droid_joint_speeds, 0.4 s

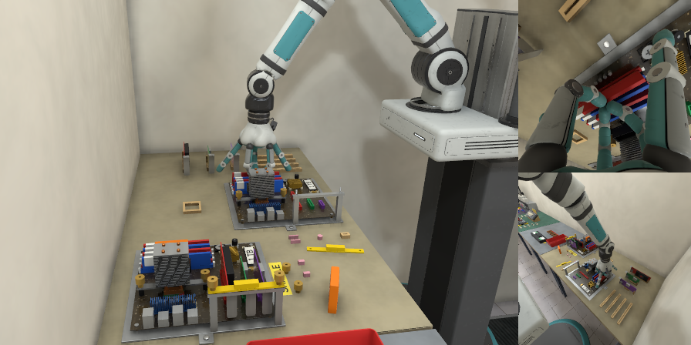R joints 5 33 114 3 32 -97, 549 -38 849, 4 3 -100, 2 100 3, 5, tips 0 -10 132, 99 -33 140, 7 9 134, -6 9 133, -100 -33 140. Torso joints 673. Base. Camera 761 1122 1332, -17 -91 -38, -98 18 1

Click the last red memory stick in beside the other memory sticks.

[0.00, 0.00, 0.01, 0.00, -0.01, 0.00, 1.00, 0.000, 0.000, 0.000, 0.000, 0.000, 0.000, 0.000, 0.000, 0.000, 0.000, 0.000, 0.000, 0.000, 0.000, 0.000, 0.000, 0.000, 0.000, 0.000]
